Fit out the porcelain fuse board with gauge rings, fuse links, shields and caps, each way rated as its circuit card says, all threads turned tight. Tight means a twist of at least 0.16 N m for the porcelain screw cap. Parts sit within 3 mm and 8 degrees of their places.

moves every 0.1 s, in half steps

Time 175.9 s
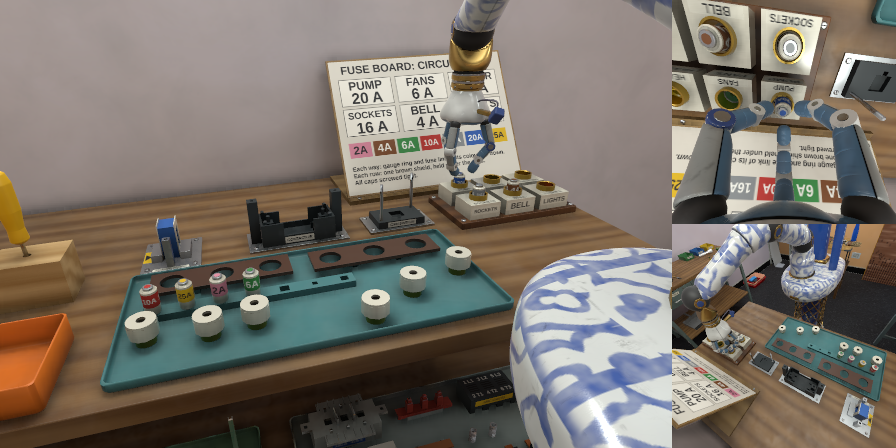C525 R562569464500600500401500516030t500477647i520511647m480511647e560477388

R444444451e461442455
R426456437e455440447
R421472430e455448445
R418486428e457458446
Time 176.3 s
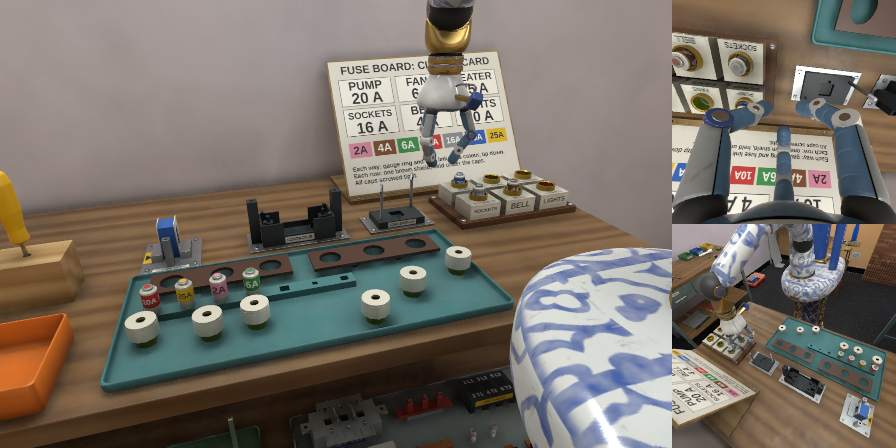C525 R547561451500600501401500516032t500476647i521512647m479512647e551465378

R416492427e459466448
R415494425498498500500e459470448
R415496425
R416500427
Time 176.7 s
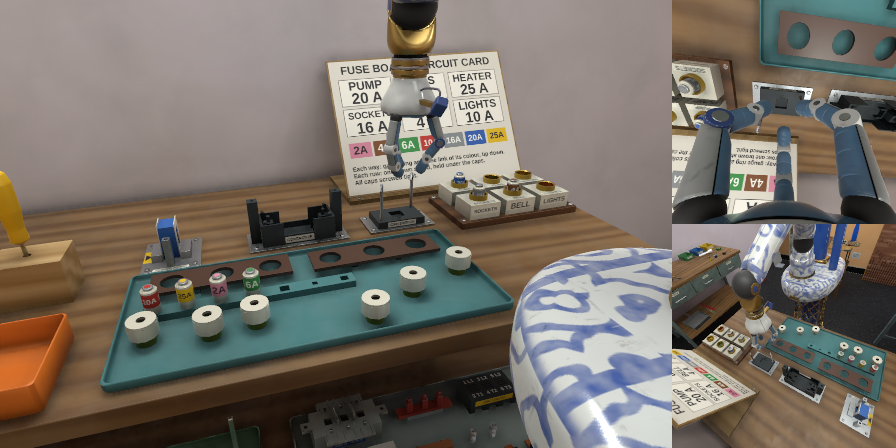C525 R529560436500600501401500516032t500476647i521512647m479512647e543457366

R416500427
R416500427
R418500428498500498500
R418500428
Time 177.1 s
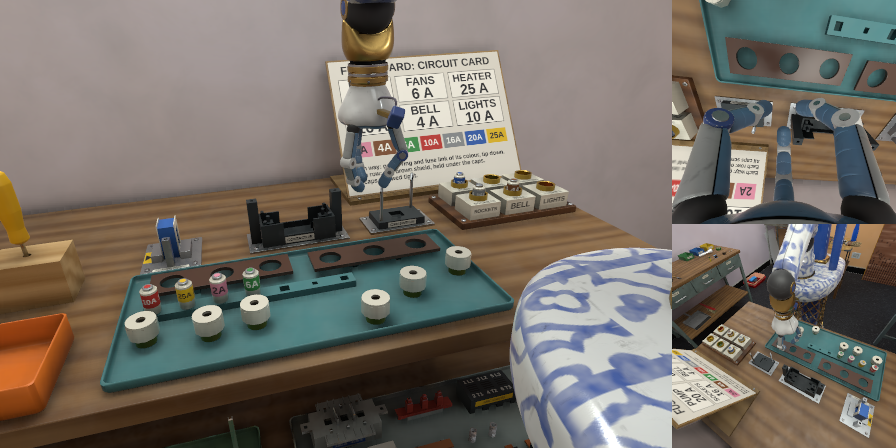C525 R511560421500600500401500516032t500476647i521512647m479512647e537454356

R418500428e467498452
R418500426e467500452
R418500426e469502456
R418502428e470504458
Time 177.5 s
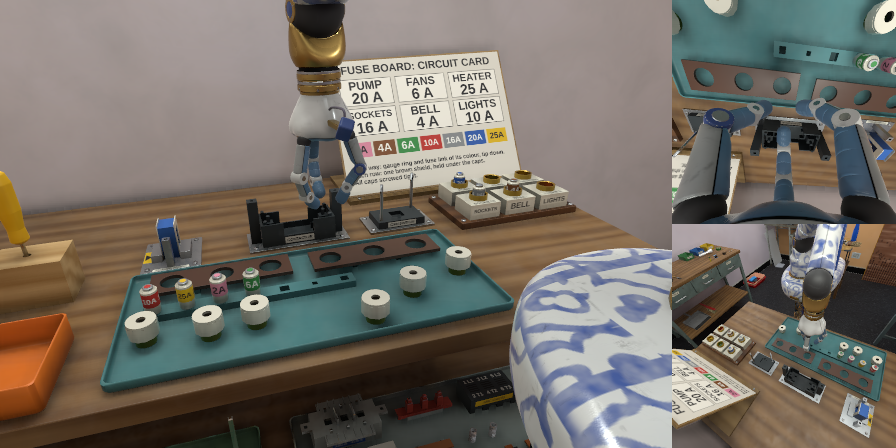C525 R493560406500600500401500516032t500476647i521512647m479512647e530454347

R418504428
R416508427
R418512428
R428518436
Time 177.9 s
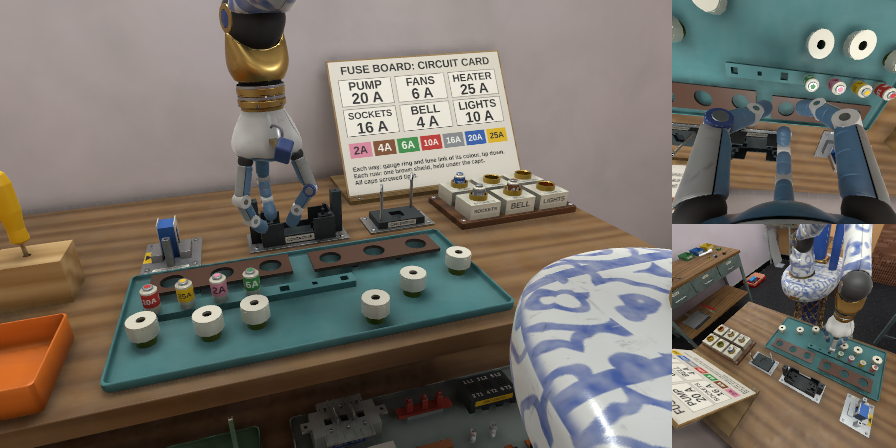C525 R476562391500600500401500516032t500476647i521512647m479512647e523457339

R439524448
R461530466
R482528484
R495520497
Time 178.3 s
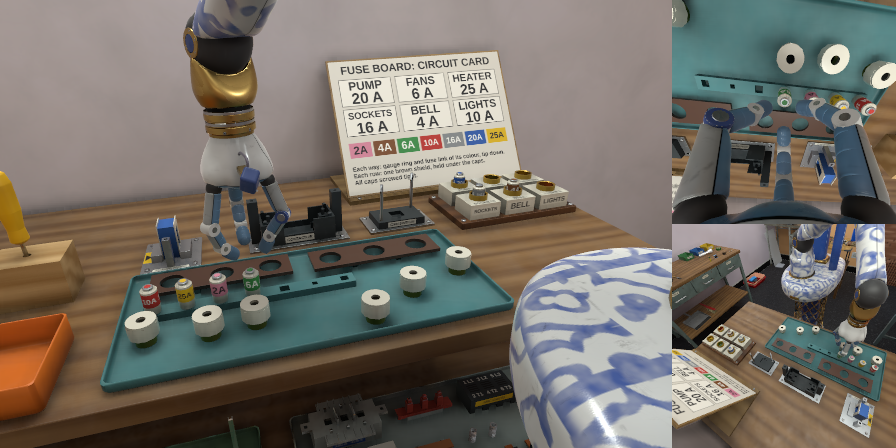C525 R469568385500600500401500516032t500476647i521512647m479512647e518461336

R498510500
hold
hold
hold
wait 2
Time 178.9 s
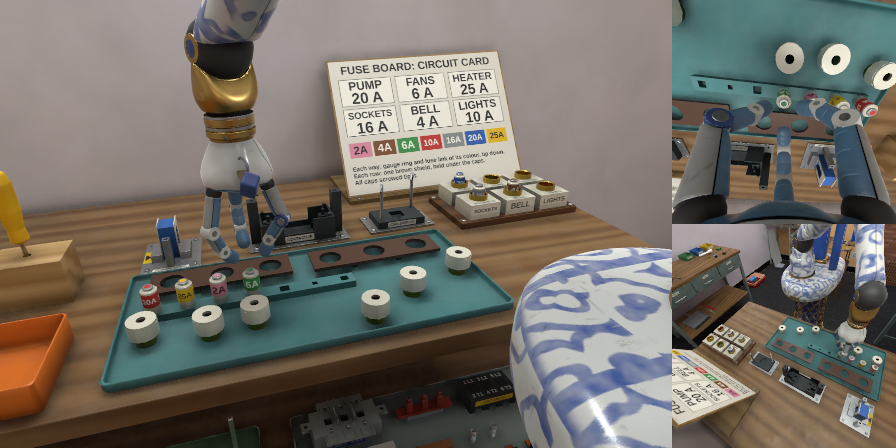C525 R469569385500600500401500516032t500476647i521512647m479512647e518462336

R502518500
R502534500
R500540500e484524502
R500534500t500503500i498499500m503499500
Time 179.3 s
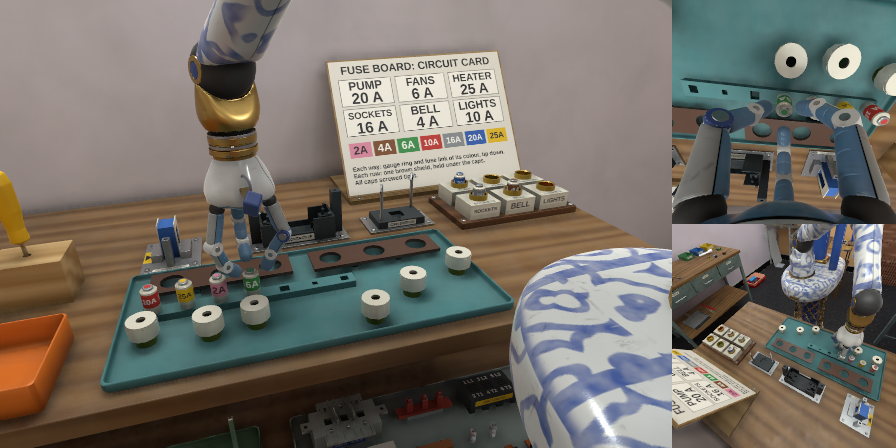C525 R469575385500600500401500516032t500476647i521512647m479512647e516465337

R500526500t500505500i496498500m505498500
R500518500t500505500
R500510500t500505500i496497500m505497500
Rt500505500i496497500m505497500
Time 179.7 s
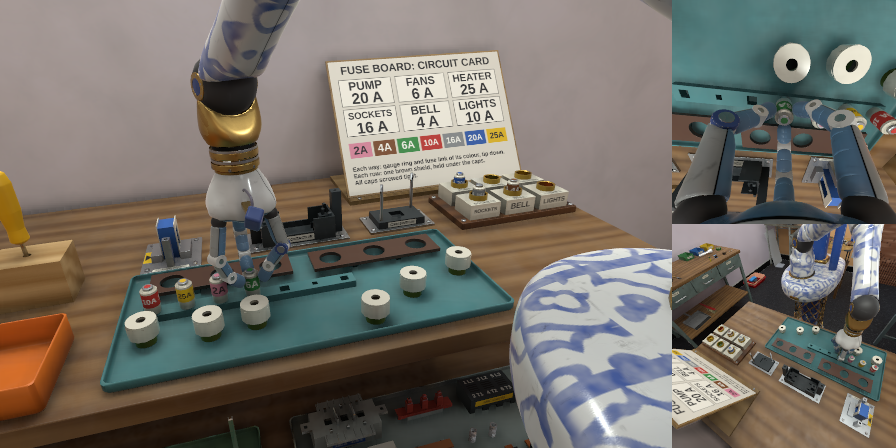C525 R469579385500600500401500516023t500481647i517510647m484510647e515467337

Rt500505500i496497500m505497500
Rt500500499i498499500m501499500
Rt500504498i495497497m505497497
R500496500t500507496i490495494m510494494
R502486500t500511495i487493493m513492492
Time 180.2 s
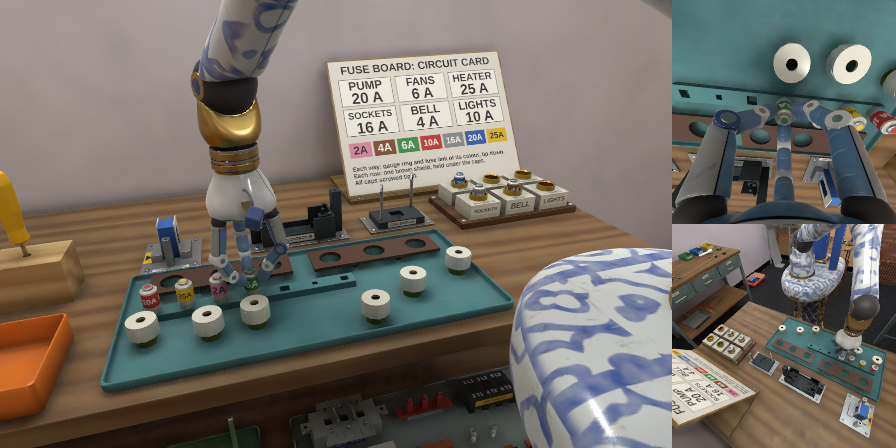C525 R469578385500600500401500516018t500483646i515509646m486508647e515467337

R502466502i488493494
R505446503
R520424514
R537414527
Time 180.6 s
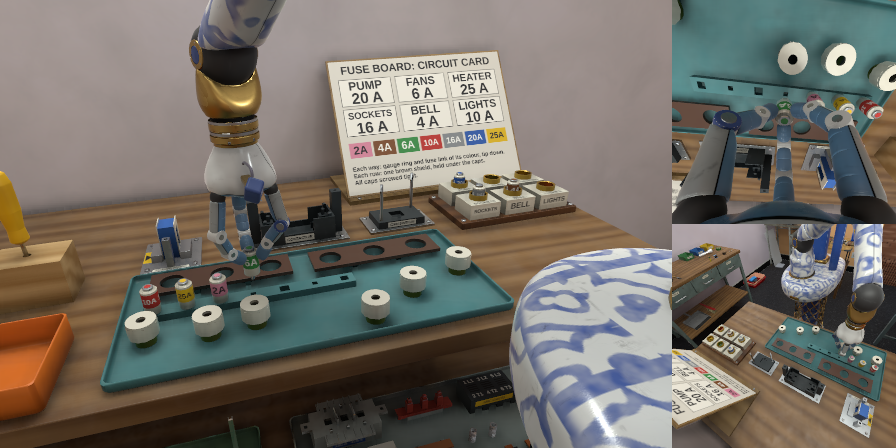C525 R470568386500600500401499516017t500484646i515508646m486508646e519461336

R555420543
R570438554
R579458560e537470518
R584470565
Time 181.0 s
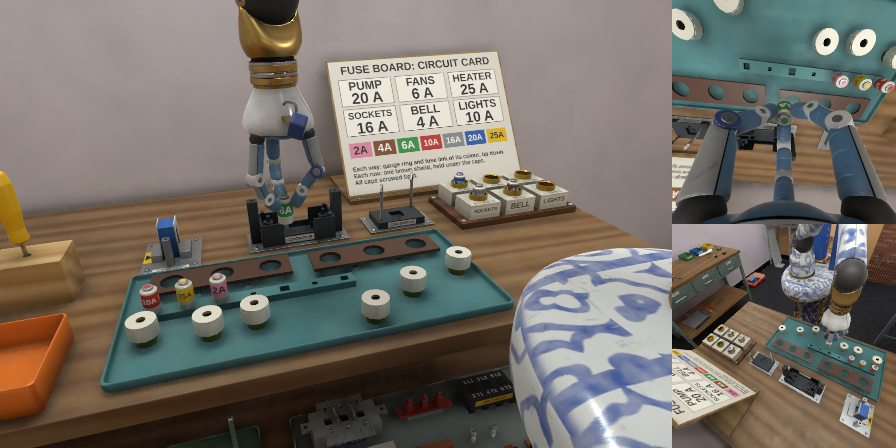C525 R482555395499600500401499516017t500484646i515509646m487508646e528452339

R587480567m511494495
R587490568
R587496568i489491493m510495495
R587498568
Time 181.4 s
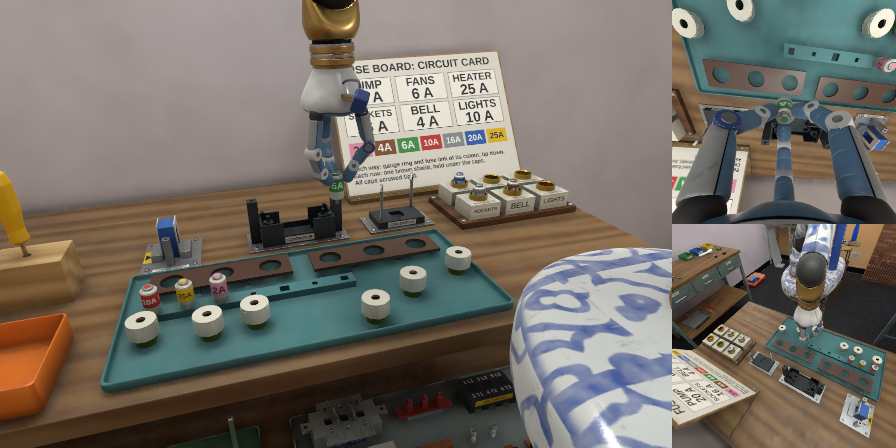C525 R502552410500600500401500516016t500484646i515509647m487507646e535449347

R587498568
R589500568e525506537
R587500568e523508538
R587500568e526510543
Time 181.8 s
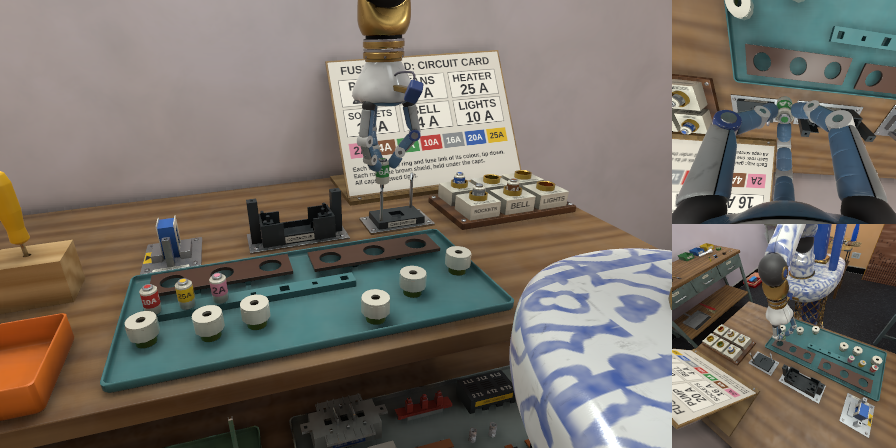C525 R521552424500600500401500516016t500484646i515509646m488508646e541450355

R587500568e531512544
R589500568e531516546
R587498568e533518546
R587498567i489490493m509495495e535520547
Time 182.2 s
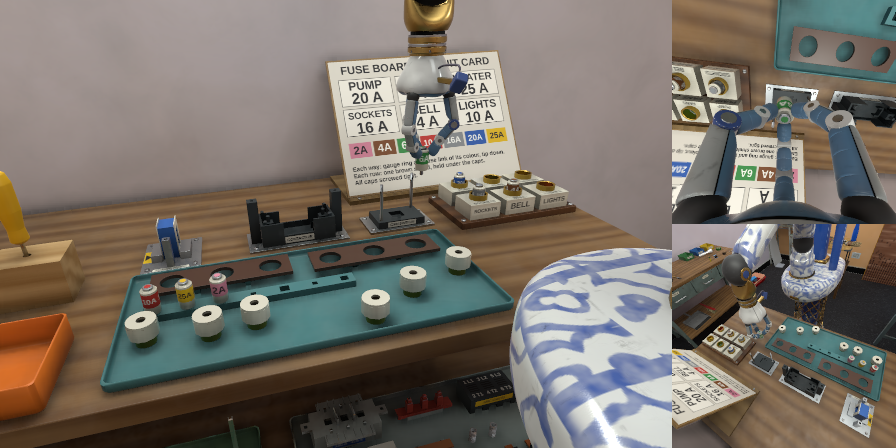C525 R540552439500600499401501516016t500484646i515509646m488508646e548454365

R587500568502500502500e538524549
R589500568e538530551
R589504568
R589506568
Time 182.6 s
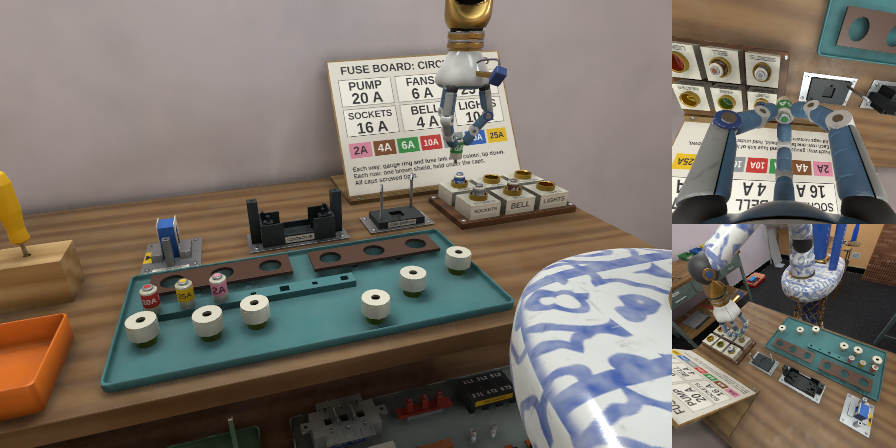C525 R558552453500600499401500515016t500484646i516508646m488508646e556460376

R589510568t500509496i490491494m507496496
R587516567t500510496i489490493m508495496
R577528559502502500500
R562538548i488490493
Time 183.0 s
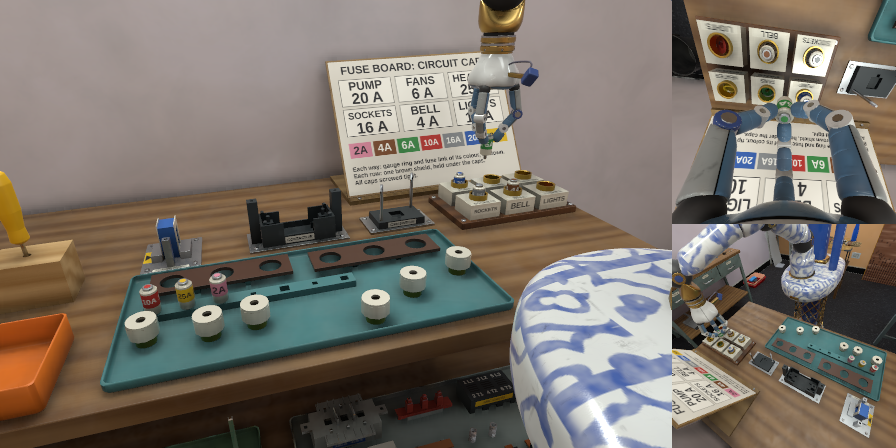C525 R576556466500600499401500516017t500483647i516508646m488507646e567472388

R535540529
R515532513
R503520503t500509496i490491494m506496497
R500510502t500507496i492492495m504498498
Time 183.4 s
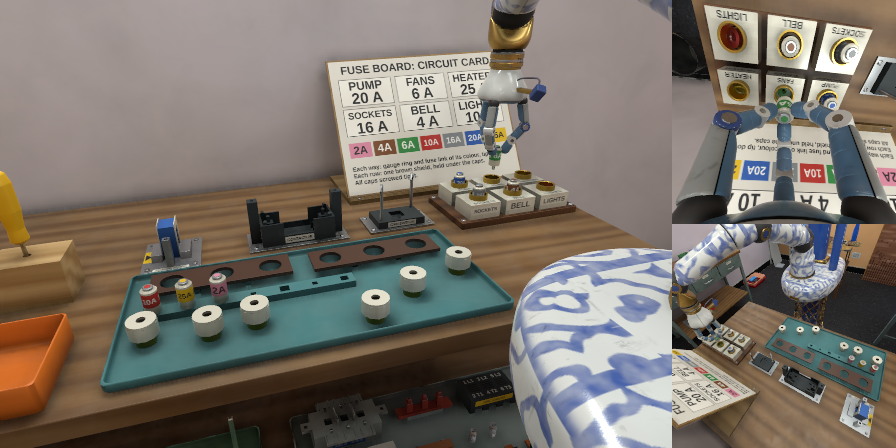C525 R581562470500600499401500516017t500483647i516508646m488507646e571478392

hold
Rt500508496i491492495
R500500498m504498499
hold
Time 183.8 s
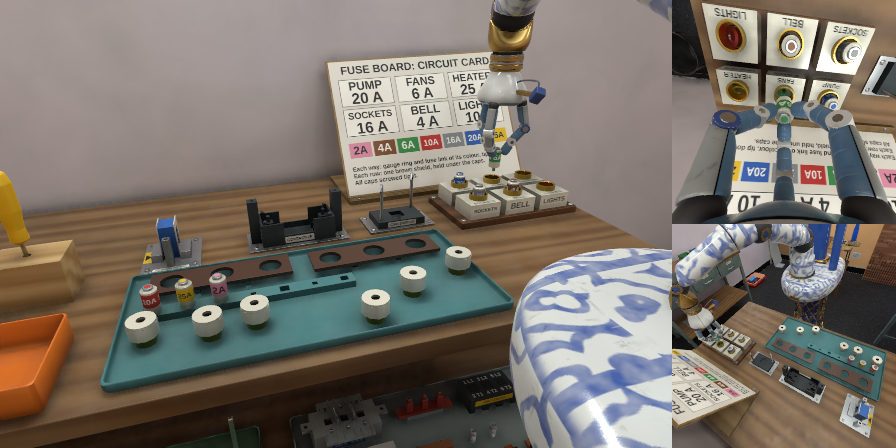C525 R581563470500600500401500516017t500483646i516508646m487508646e571478392

hold
hold
R498518502
R498536502
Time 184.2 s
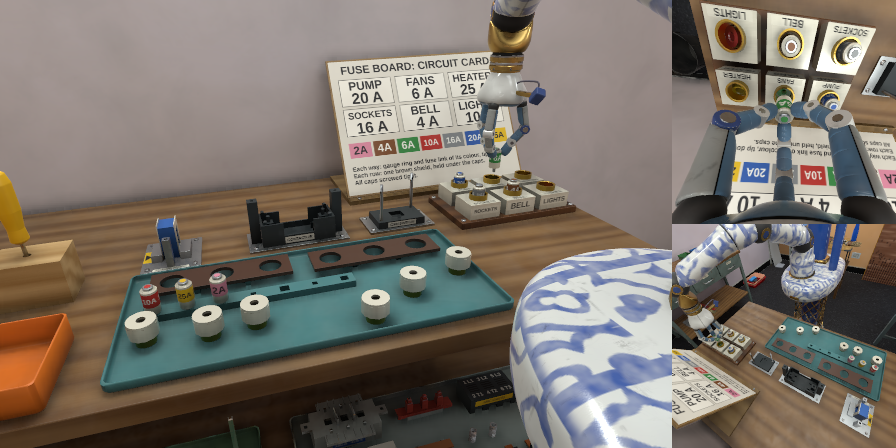C525 R581565470500600500401500516017t500483646i516508646m487508646e571479392

R498544502
R500538500
R500532500
R500524500
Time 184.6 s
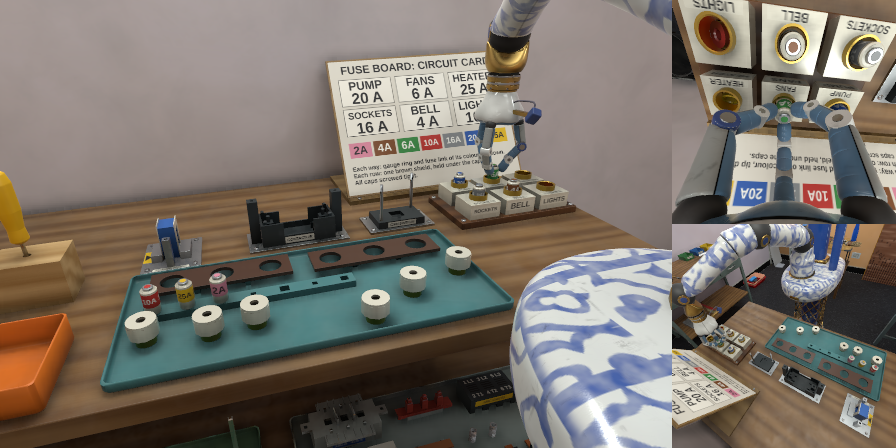C525 R581573470500600500401500516017t500483646i516508646m487508646e571483393

R500512500
Rt501509497m503497498
hold
hold
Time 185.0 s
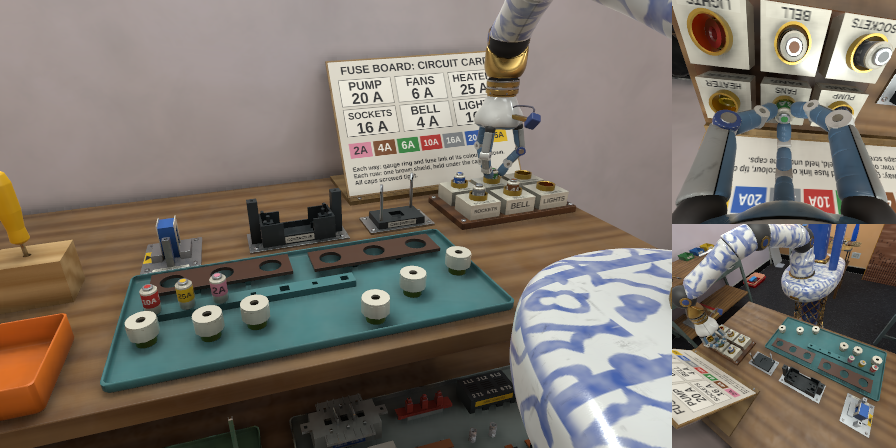C525 R581574470500600500401500516017t500483647i516508646m487507646e571484394

Rt500504498i495496497m502499499
Rt500500499i500499500m501500500
Rt500499500i501500500m499501500
Rt500498500i501500500
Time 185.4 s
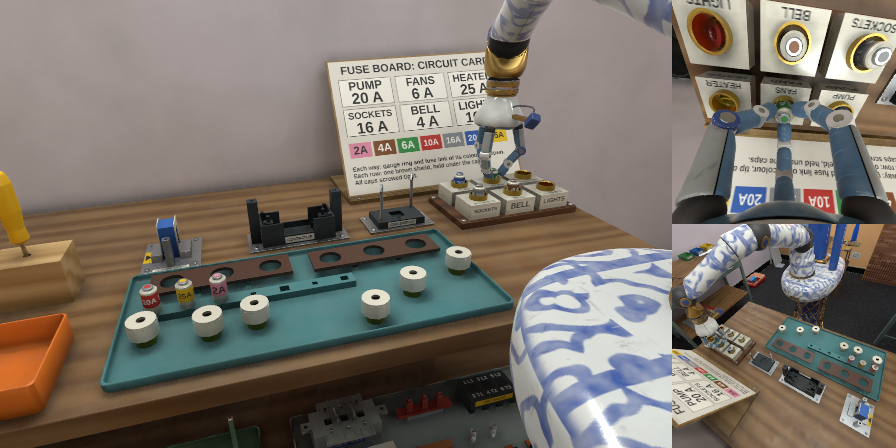C525 R581574470500600500401500516019t500482646i517509647m487508646e571484394

Rt500498500i502501500m498501500
Rt500497500i502501500m497501500
Rt500497500i503501500m497502500
R500500500i501501500m496502500
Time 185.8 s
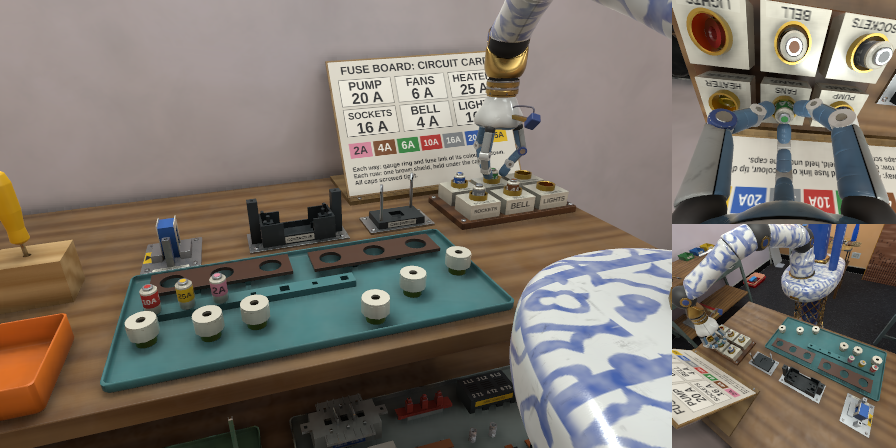C525 R581575470500600500401500516026t500479647i519510647m484510646e571484394

hold
Rm497501500
hold
hold
R498476498
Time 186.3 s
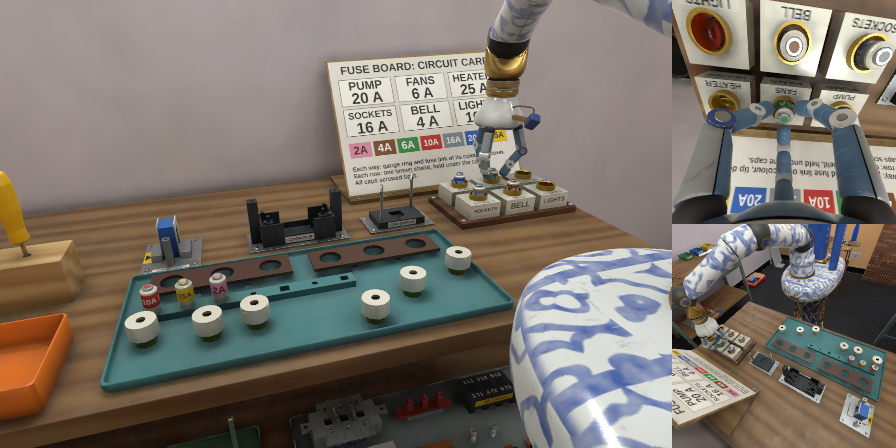C525 R581575470500600500401500516028t500478647i519511647m481511646e571484394

R492452494t500498500i501501500m499501500e487472487
R466440475
R437446457500502500500
R417458443i501501500
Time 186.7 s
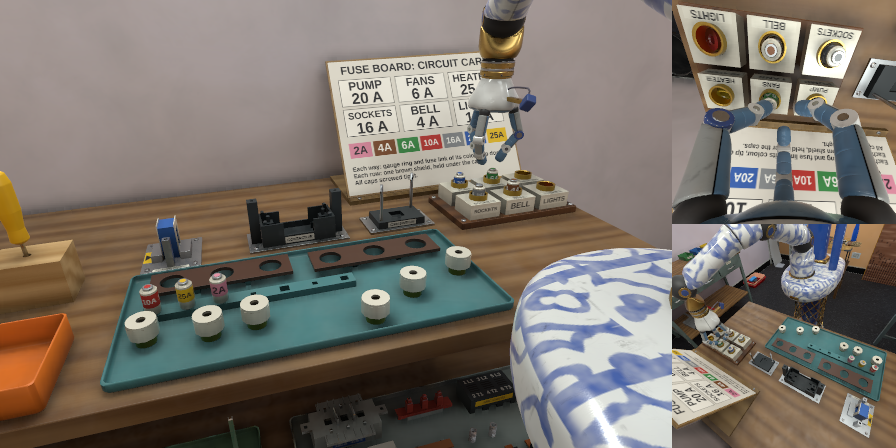C525 R574564466500600501401500517031t500476647i520511647m480512646e565474388

R410472436
R407484435
R405492435
R405496435e448470452
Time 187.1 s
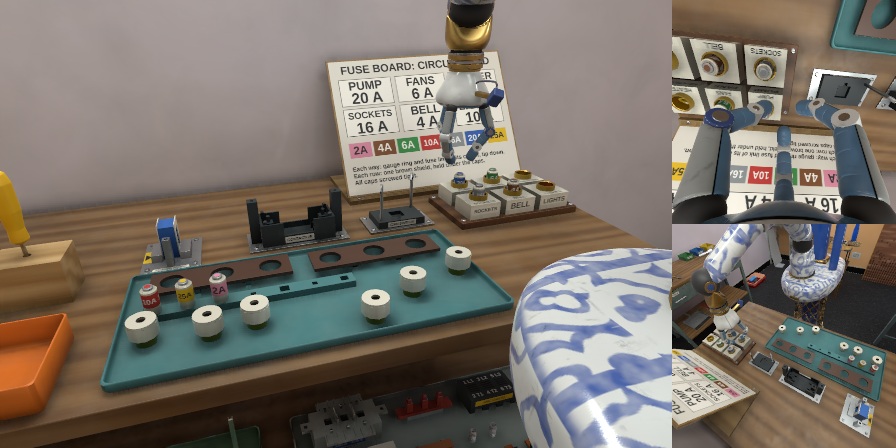C525 R555560453500600501402500517032t500476647i521512647m480512646e554463378

R407498435498502500500e448476452
R407498435
R407500435
R407500435498500498500
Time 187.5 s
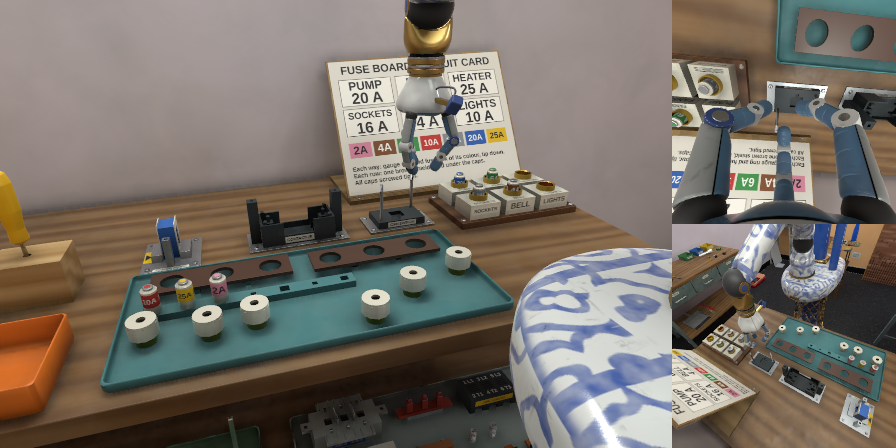C525 R538560441500600501402500518032t500476647i521512647m480512646e545458367

R407500435
R408498437498502500500e461494455
R410500436e461496455
R407500435e462498457
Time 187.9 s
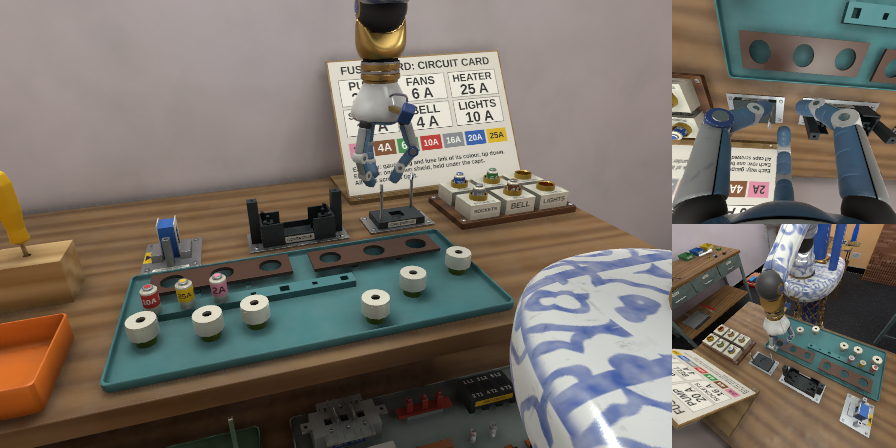C525 R518560428500600500402500519032t500476647i521512647m480512646e536456358

R410500436e464500459
R410500436500502500500
R408500437
R407500435
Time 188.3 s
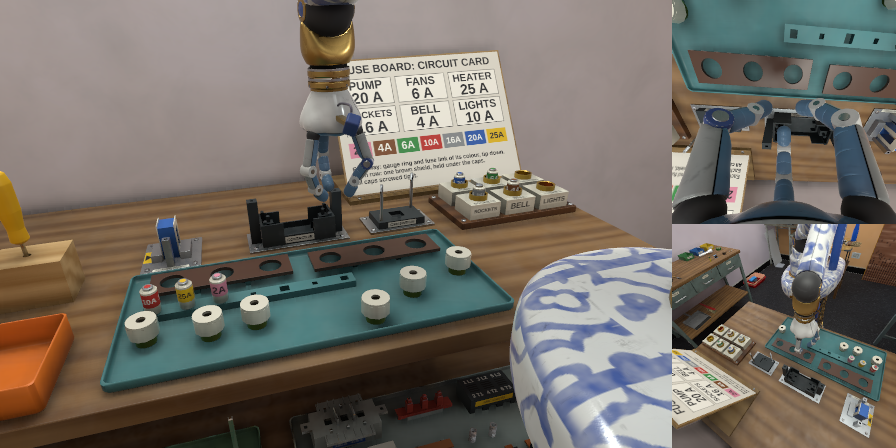C525 R496560413500600501402500520032t500476647i521512647m480512646e529456349

R408500437498500500500
R410500436498502500500
R410500438
R410500436e463528465
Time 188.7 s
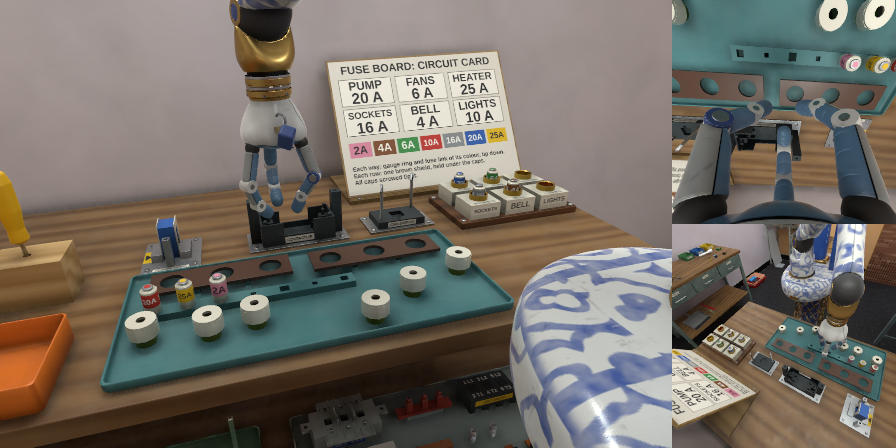C525 R477560400500600500402500521032t500476647i521512647m480512646e522460342

R408504437500500500500
R408508437
R411510440500502500500
R420518444
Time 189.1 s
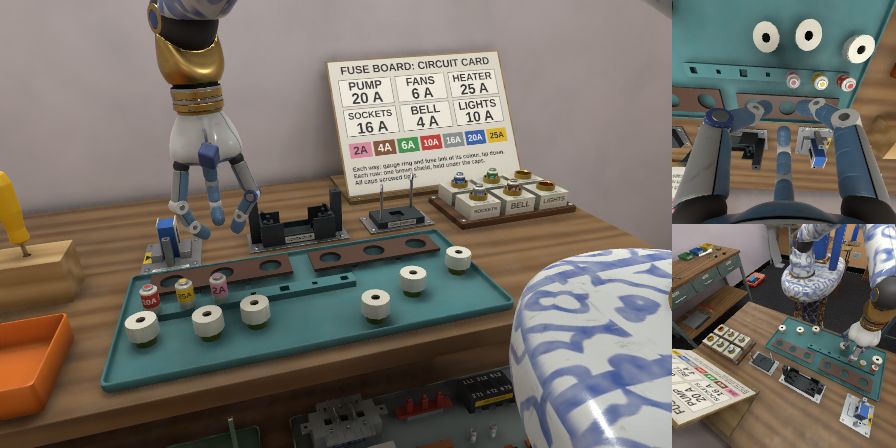C525 R457561387501600500402501522032t500476647i521512647m480512646e514468336

R432526452500502502500
R456530469
R479528488
R493520497
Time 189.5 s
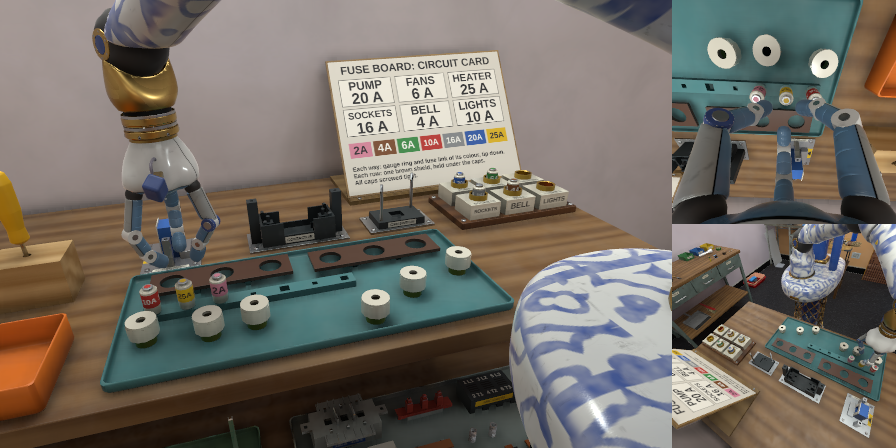C525 R447567380501600500403501523032t500476647i521512647m480512646e509476335

R498510500
hold
hold
hold
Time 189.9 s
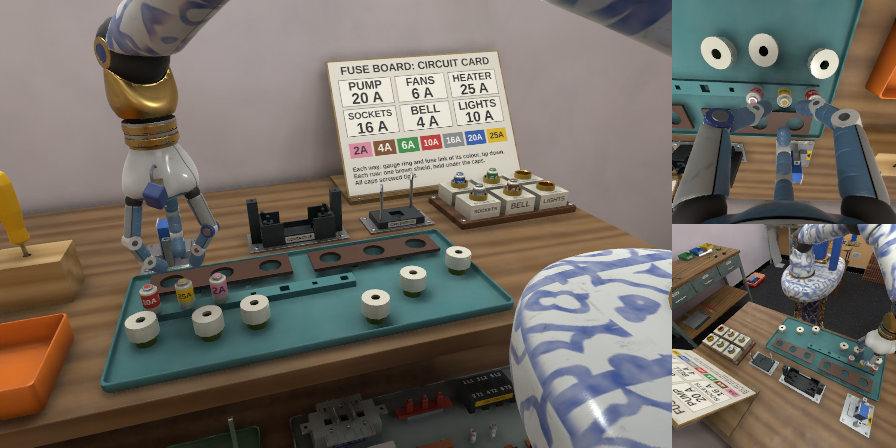C525 R447569380500600500403500522032t500476647i521512647m480512646e509477335

R502500500
hold
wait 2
R500518498
R500536498
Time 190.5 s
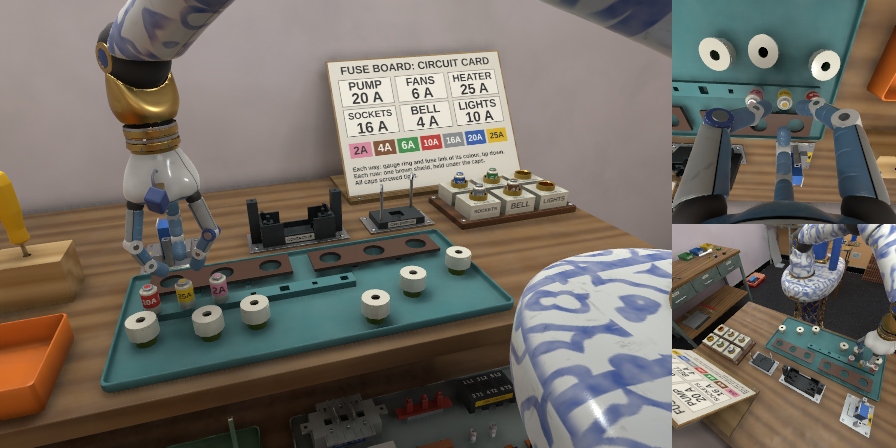C525 R447571379500600500403500522032t500476647i521512647m480512646e509477335

R500542498
R500534498t500503500i497498500m502499500
R500526500t500505500i495497500m504498500
R500518500t500505500
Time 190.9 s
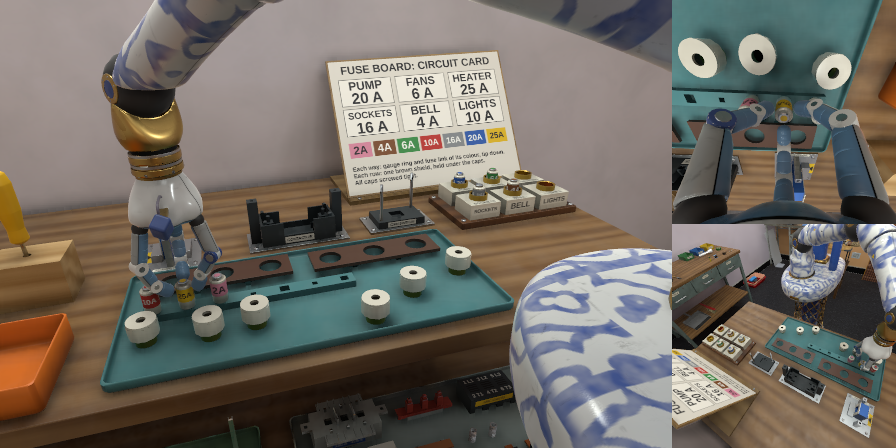C525 R447578379500600500403500522028t500478647i519511647m481511646e507481336

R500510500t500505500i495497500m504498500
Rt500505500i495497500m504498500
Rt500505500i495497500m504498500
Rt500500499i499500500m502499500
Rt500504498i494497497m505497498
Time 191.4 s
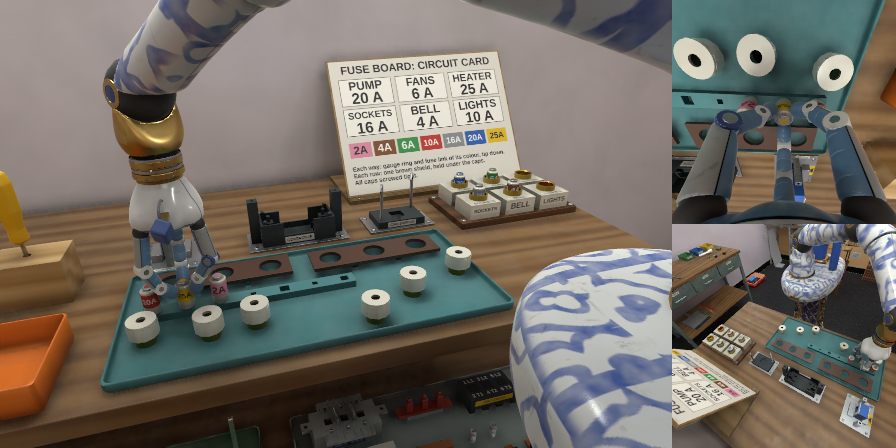C525 R447579379500600500403500522019t500483647i515509648m484509647e507481336

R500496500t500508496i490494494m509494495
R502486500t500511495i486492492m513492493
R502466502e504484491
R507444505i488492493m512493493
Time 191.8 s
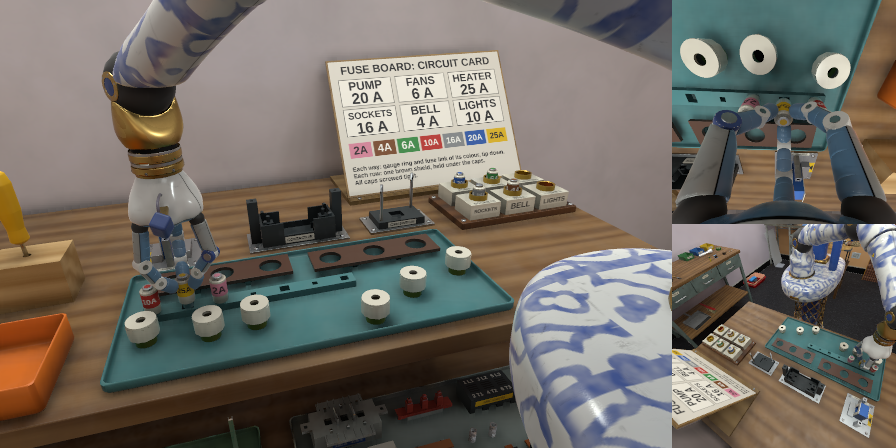C525 R447576379500600500403500522016t500484646i513508646m485509647e508480335

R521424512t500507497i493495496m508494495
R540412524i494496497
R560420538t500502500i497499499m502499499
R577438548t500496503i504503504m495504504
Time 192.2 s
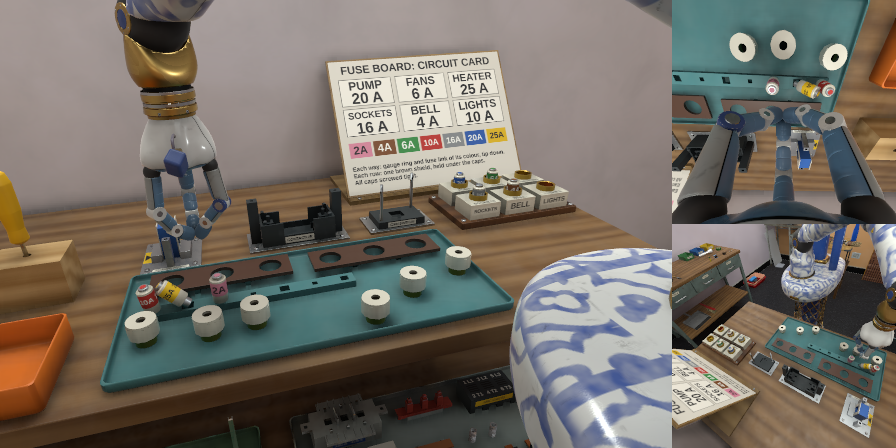C525 R454559384499600500403499523001t500490644i506503643m492504642e514468335

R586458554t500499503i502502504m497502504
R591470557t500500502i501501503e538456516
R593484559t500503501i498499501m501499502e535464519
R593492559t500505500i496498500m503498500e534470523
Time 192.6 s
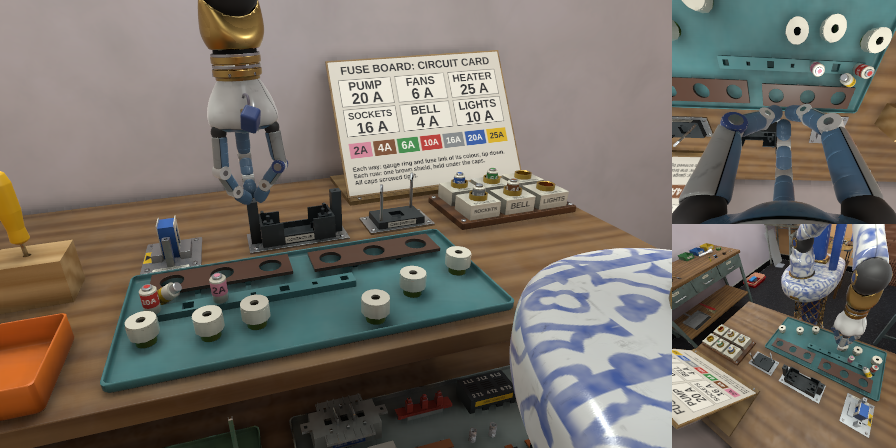C525 R473552396500600500403499523005t500490646i508505647m489506646e523457338

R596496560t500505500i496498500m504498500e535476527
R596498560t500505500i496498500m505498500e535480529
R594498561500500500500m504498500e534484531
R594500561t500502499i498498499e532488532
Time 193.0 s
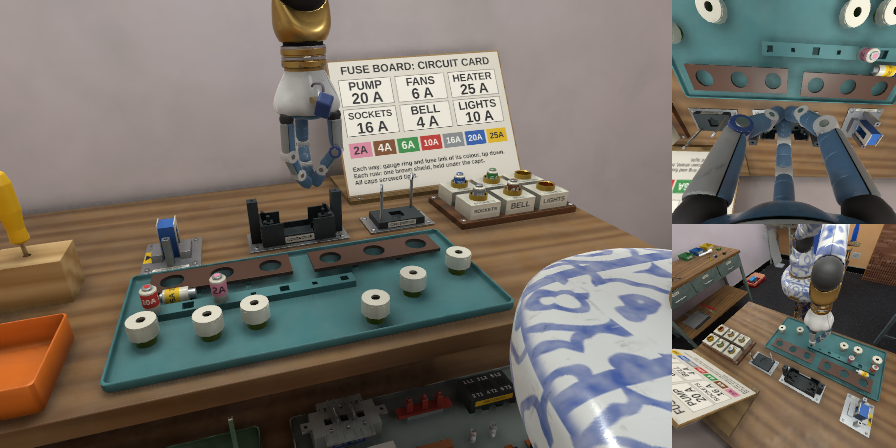C525 R491552406500600500403500523000t500493648i506504648m492505647e530452345

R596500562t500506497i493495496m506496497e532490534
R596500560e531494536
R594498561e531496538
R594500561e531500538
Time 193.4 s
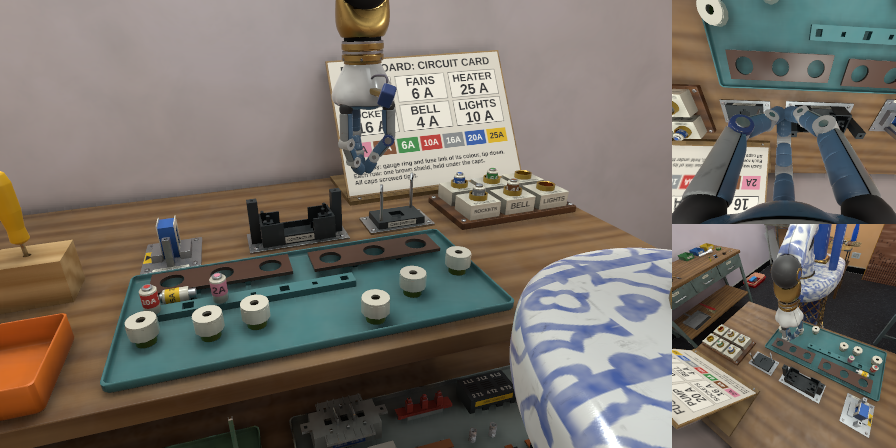C525 R513552421500600500403500523000t500493647i506504648m493504648e537451352

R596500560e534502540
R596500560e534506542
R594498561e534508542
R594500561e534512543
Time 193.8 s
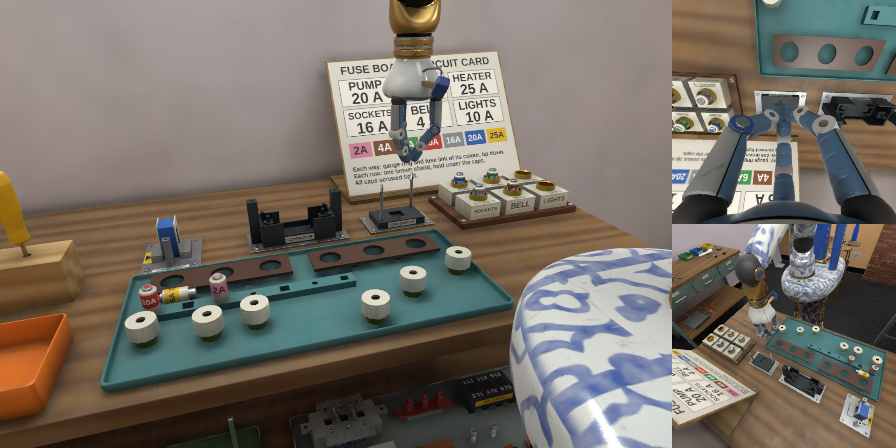C525 R533552433500600500403500523000t500493647i506504648m493504648e544452361

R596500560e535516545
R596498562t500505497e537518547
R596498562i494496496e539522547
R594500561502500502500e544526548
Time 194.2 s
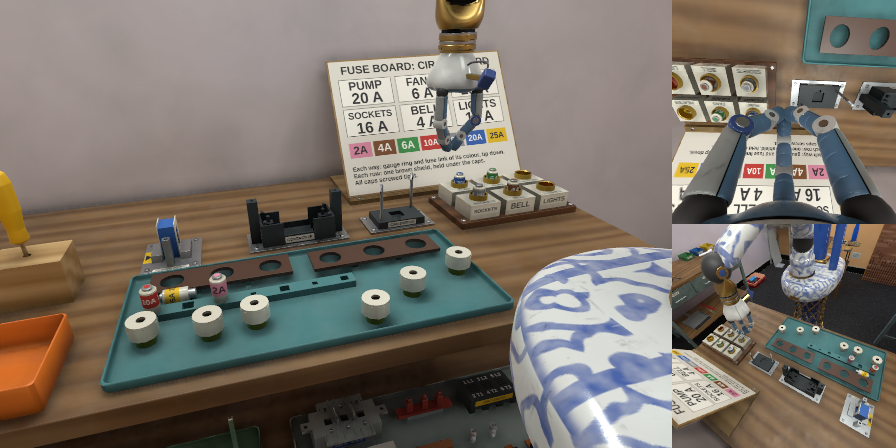C525 R554552446500600499403501523000t500493647i506504648m493504647e552456371

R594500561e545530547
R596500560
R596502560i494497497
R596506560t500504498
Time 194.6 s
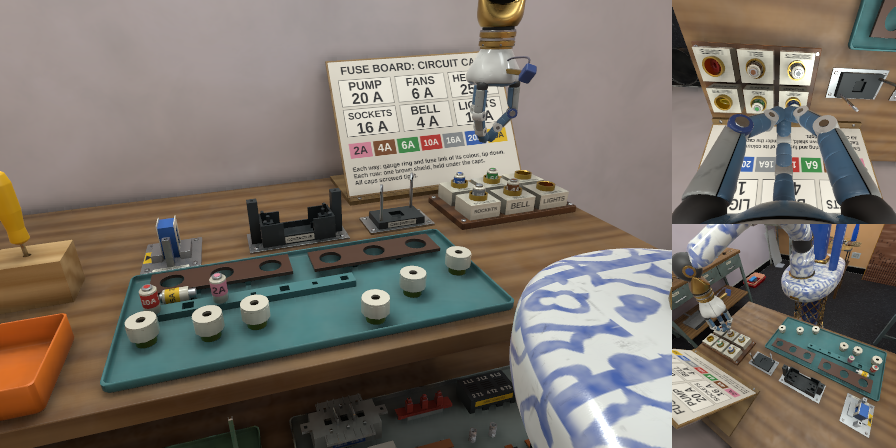C525 R574552458500600499403500522000t500493647i506504647m493504647e563464382

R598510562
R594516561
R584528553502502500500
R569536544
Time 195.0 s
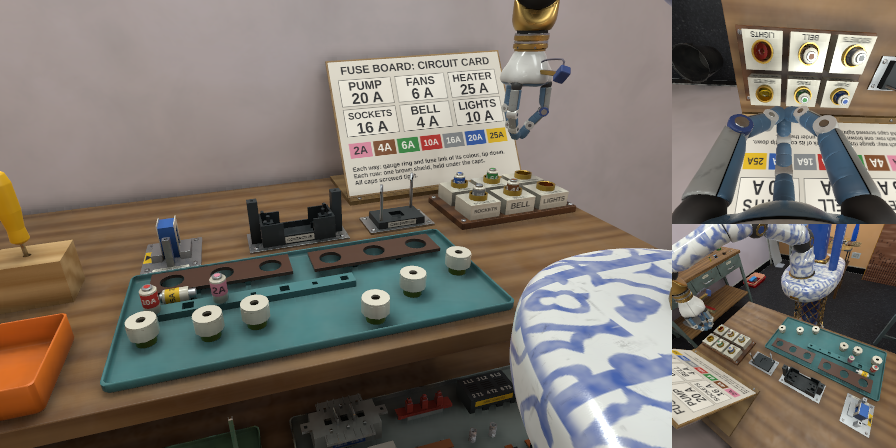C525 R593556470500600499403500522000t500493647i506504648m493504647e577478392

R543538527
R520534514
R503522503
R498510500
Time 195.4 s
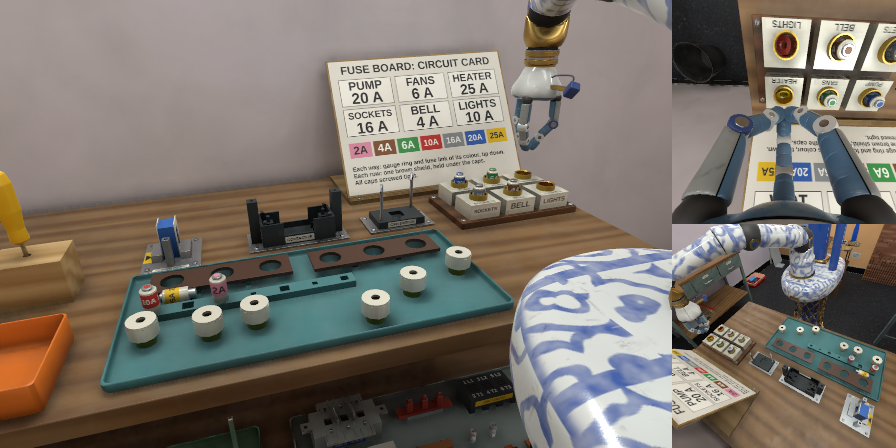C525 R599562474500600499403500523000t500493647i506504648m493504647e582486395

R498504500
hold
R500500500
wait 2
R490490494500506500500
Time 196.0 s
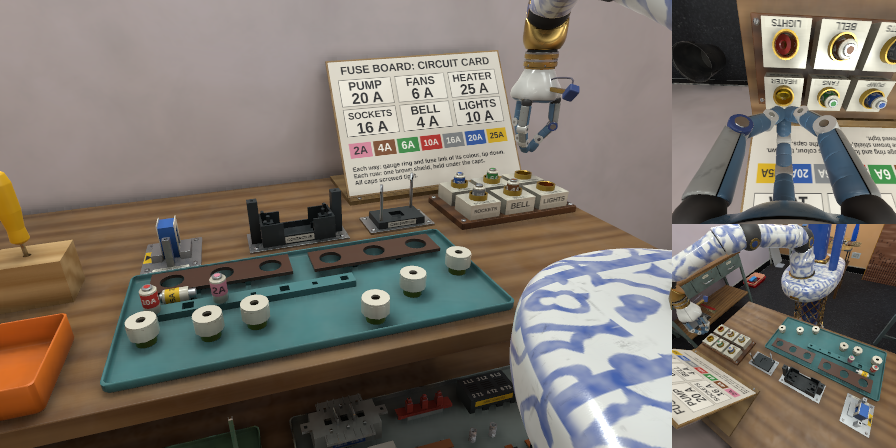C525 R599563474500600500403500523000t500493647i506504648m493504647e582486395

R476482485500514500500t500503498i495498497m505497497
R448482469500518500500t500494500i504503499m497502499e446448477
R424492454500520500500t500479500i519512500m483510500e429440467
R410496445500518500500t500471500i529517500m473516500e425438459
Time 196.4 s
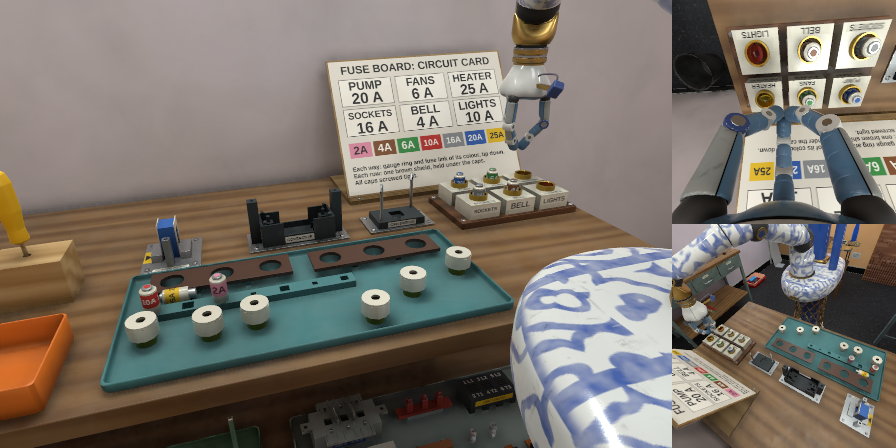C525 R589561468500600501406500534008t500487647i509507647m490506647e572476391

R407496441498514498500t500471499i527516500m475515500
R405496442498512498500i517510499
R405500442498512500500i508504499
R405500442498512500500i503501500
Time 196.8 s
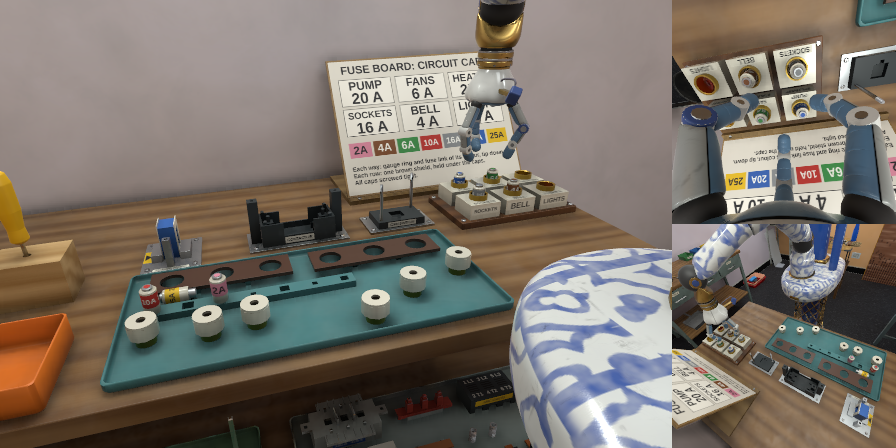C525 R569560456500600501410500544065t500459646i535522647m466520647e559465381

R407500443498514500500e443474455
R405500443498516500500i500499500m499500500
R405500442498516498500t500501501
R407500443498518498500
